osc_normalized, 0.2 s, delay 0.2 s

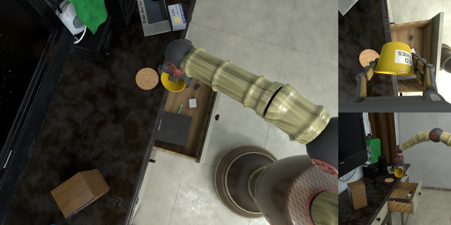R 280 -726 1035, -3 -11 -99, -65 75 -6, 94. Camera 447 -476 1890, -9 -16 -98, -87 49 0

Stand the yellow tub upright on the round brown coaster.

[0.109, -0.080, 0.011, 0.077, -0.173, -0.136, -0.40]
